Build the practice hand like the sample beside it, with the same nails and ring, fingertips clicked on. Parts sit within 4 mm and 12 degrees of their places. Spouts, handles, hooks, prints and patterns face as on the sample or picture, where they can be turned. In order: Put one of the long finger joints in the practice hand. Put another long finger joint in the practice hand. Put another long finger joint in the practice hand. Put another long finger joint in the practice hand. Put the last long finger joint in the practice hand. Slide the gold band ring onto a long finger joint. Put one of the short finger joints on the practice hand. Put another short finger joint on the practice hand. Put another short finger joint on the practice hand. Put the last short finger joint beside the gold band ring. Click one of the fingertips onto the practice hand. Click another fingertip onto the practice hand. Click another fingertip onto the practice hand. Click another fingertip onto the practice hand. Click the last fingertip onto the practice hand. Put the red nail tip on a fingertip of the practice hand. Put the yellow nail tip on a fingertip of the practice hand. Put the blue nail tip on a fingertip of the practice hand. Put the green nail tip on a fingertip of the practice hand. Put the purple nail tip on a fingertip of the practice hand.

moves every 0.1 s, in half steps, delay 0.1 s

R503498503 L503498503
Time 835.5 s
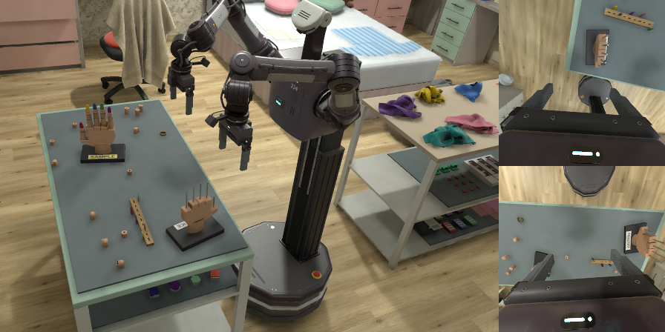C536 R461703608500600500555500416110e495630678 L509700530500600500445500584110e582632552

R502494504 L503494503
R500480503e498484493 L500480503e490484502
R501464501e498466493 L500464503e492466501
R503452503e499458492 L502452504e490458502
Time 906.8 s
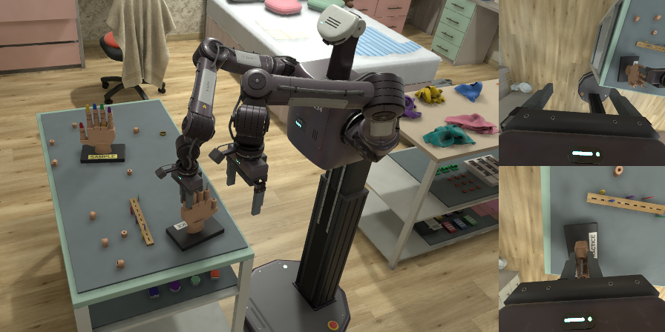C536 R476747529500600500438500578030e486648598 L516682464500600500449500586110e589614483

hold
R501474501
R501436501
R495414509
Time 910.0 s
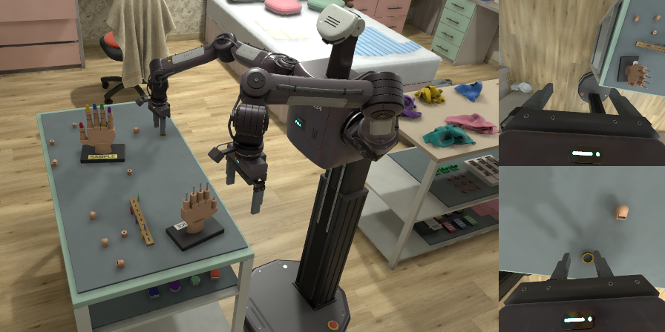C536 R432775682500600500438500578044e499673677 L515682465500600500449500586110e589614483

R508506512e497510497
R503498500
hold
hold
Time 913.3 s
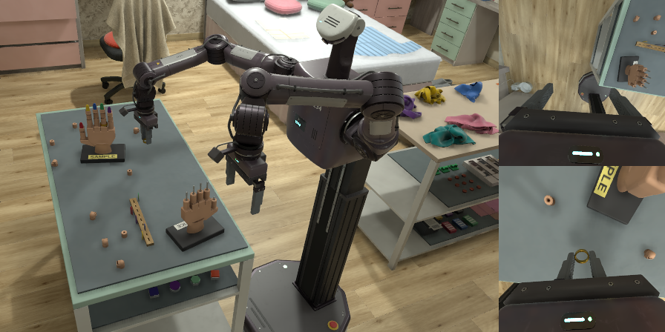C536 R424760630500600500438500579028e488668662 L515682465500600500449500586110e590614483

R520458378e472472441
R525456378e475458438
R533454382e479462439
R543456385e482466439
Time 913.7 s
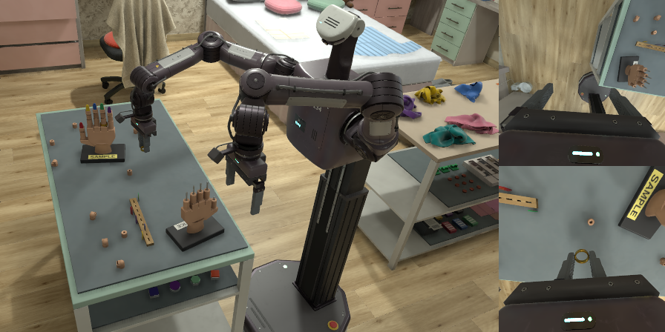C536 R429751603500600500438500579028e483661650 L515682465500600500449500586110e589614483

R550456386e485468436
R554458388e489464434
R560458390e494458431
R566458395e499458429
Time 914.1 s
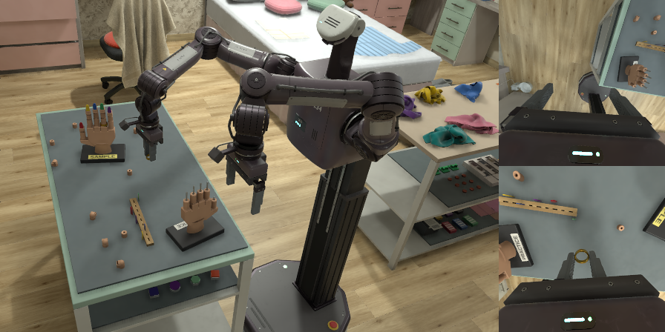C536 R441741578500600500438500579028e481652637 L515682465500600500449500586110e590614483

R572460398e503462430
R578460400e507462429
R581462403e511462427
R585462407e515466425
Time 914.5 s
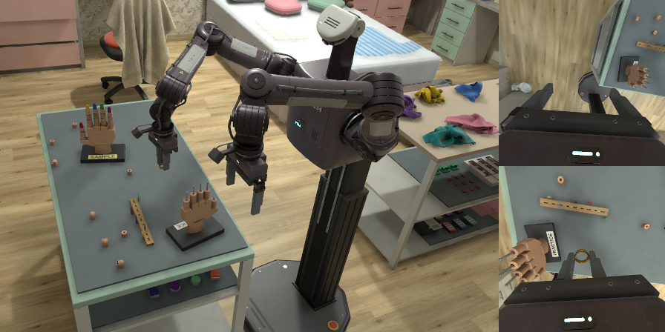C536 R457733556500600500438500579028e483643623 L515682465500600500449500586110e590614483

R587464411e518472428
R586468418e524470428
R581474427e524476433
R562492448e515494449
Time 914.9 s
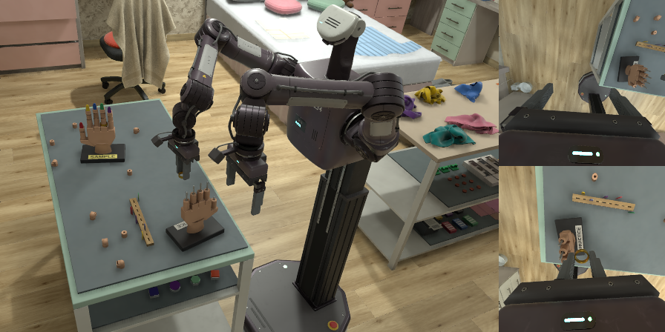C536 R476726537500600500438500579028e488636608 L516682464500600500449500586110e589614483

R541506469
R519506488
hold
hold
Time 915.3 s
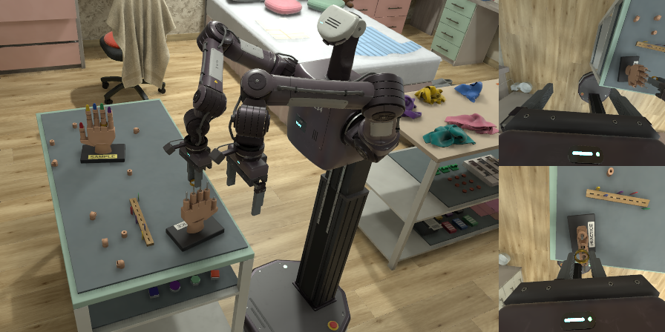C536 R481727532500600500438500578028e489637604 L515682464500600500449500586110e589614483

hold
hold
hold
R500500503
R499500504
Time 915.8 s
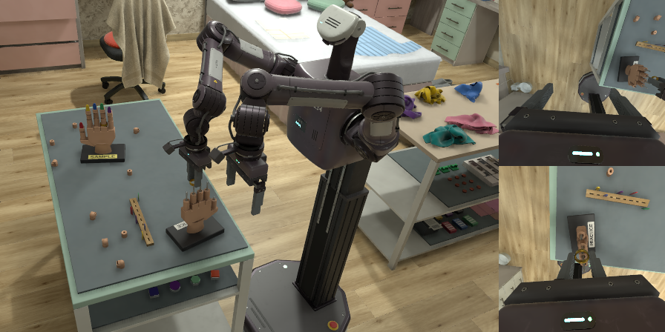C536 R481727532500600500438500578028e489637605 L516682464500600500449500586110e590614483

R500500506
hold
hold
hold
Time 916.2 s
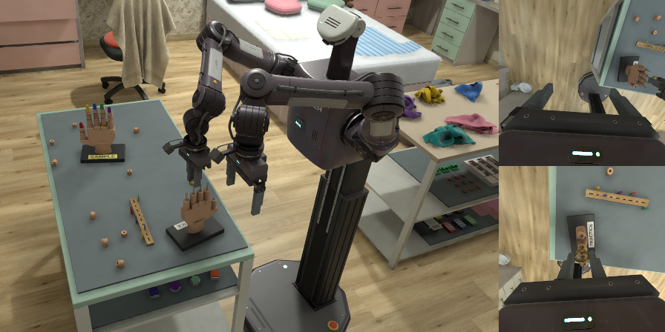C536 R481727533500600500438500579028e489637605 L515682464500600500449500586110e589614483

R503516503
R502534504
R502540504
R500538503
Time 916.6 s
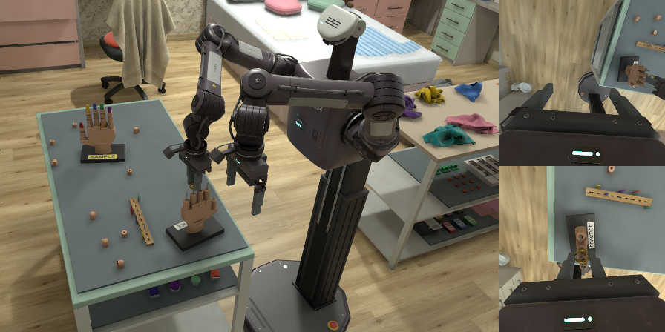C536 R481733533500600500438500579028e487640604 L515682464500600500449500586110e589614483

R501532501
R501524501
R503528503
R502534504
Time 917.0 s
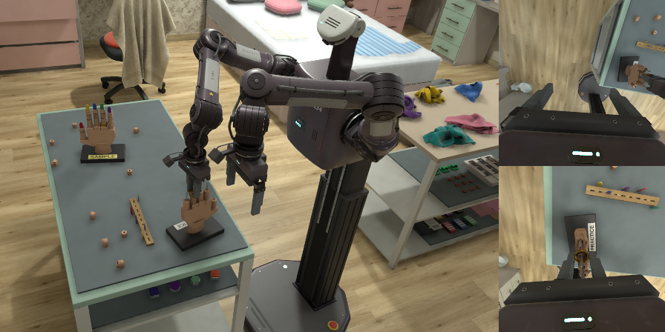C536 R481740533500600500438500579028e486644603 L516682464500600500449500586110e590614483

R500534503
R501526501
R503514503
hold
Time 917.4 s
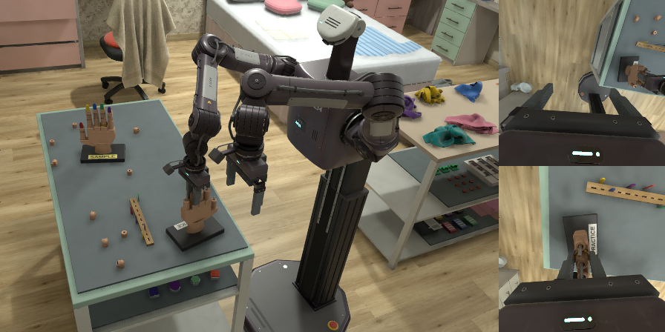C536 R481746533500600500438500579028e485647602 L515682464500600500449500586110e589614483

R500500503
hold
R500500503500500500512
hold
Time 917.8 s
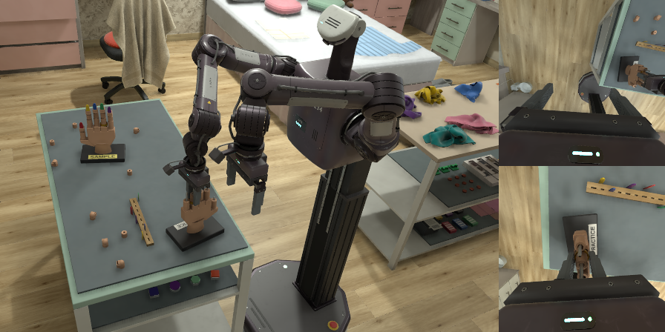C536 R481746533500600500438500579028e485647602 L516682464500600500449500586110e589614483

hold
hold
R503492503
R503458503
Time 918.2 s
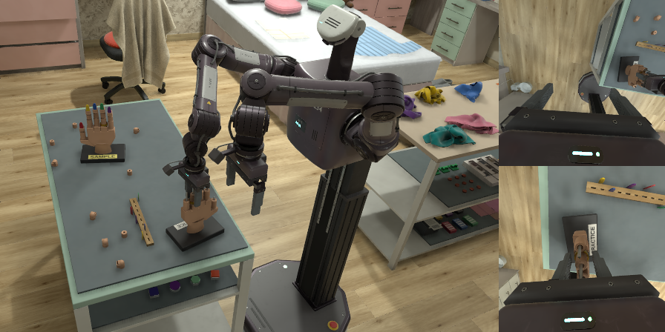C536 R481746533500600500438500578040e485647602 L515682464500600500449500586110e589614483

R501424501
R499416504e516456509
R494426513500502500496e515460513
R468452539500508500500
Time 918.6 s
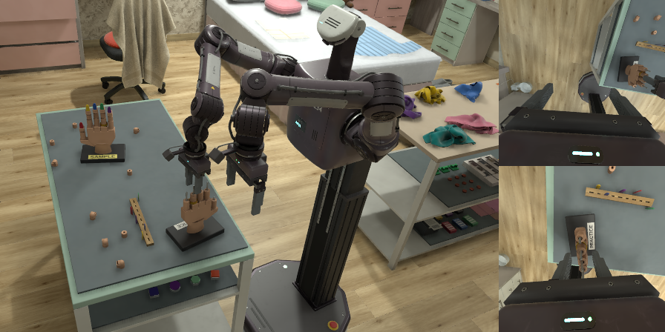C536 R480730534500600500439500579040e488638606 L516682464500600500449500586110e590614483

R443482564500514500500
R430518582500516500500
R426542587500516500500
R427554585500516500500
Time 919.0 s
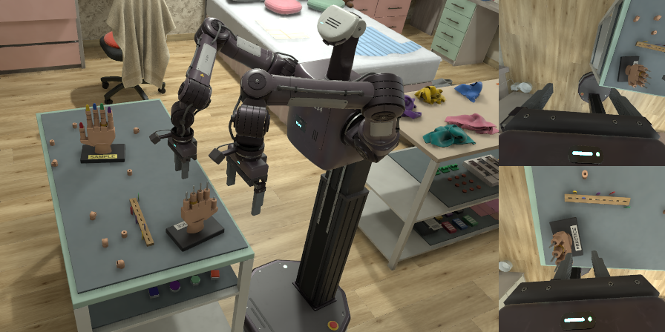C536 R465732550500600500448500585036e484640619 L515682465500600500449500586110e589614483

R427558582500516500500e486530543
R427558582501516501500
R429556584501516501500e485546538
R429558584500516500500e487552539
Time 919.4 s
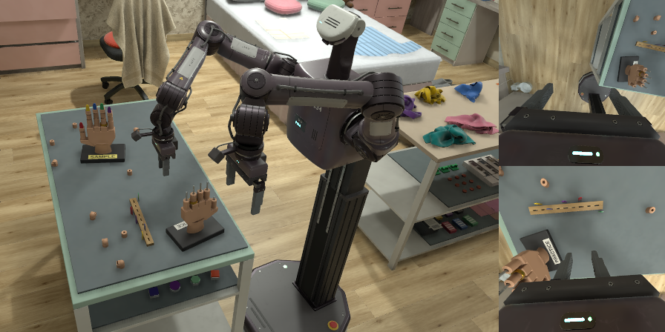C536 R449745568500600500459500591036e481648630 L515682465500600500449500586110e590614483

R426558584499516501500e489554533
R427558582500518503500e490556520
R430556582501518501500e492554515
R428556581500516500500e493550502
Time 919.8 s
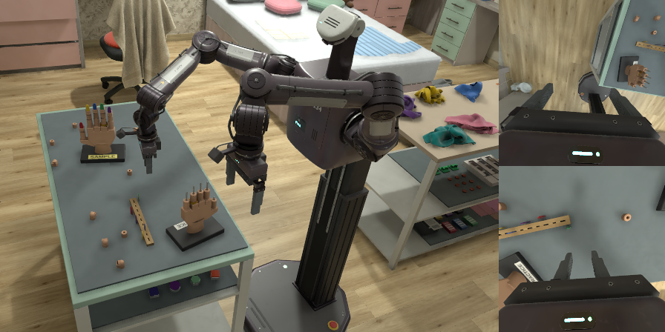C536 R432758586500600500471500596036e479660637 L515682465500600500449500586110e590614483

R428556581499516501500e494554489
R432552576500514503500e495556482
R440548570501514501500
R458540551500510500500
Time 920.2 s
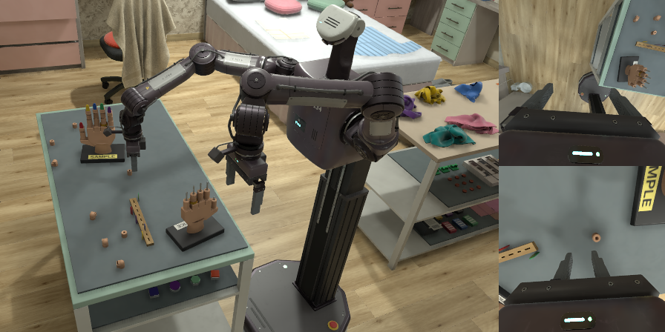C536 R416771604501600500483500598036e478671634 L515682465500600500449500586110e590614483

R473530530500506503500
R491514513500504503500
R500502503
hold
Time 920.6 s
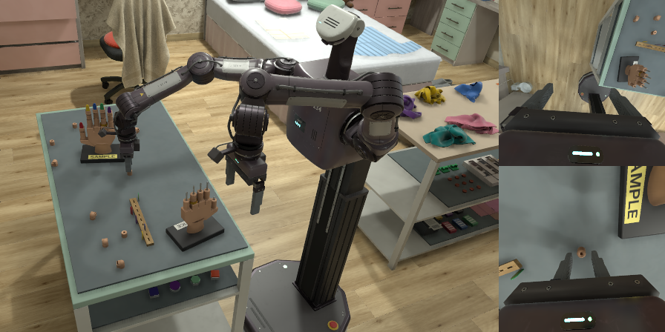C536 R412775608500600500486500599036e478675631 L515682465500600500449500586110e590614483

hold
hold
hold
R507496498
R508496497
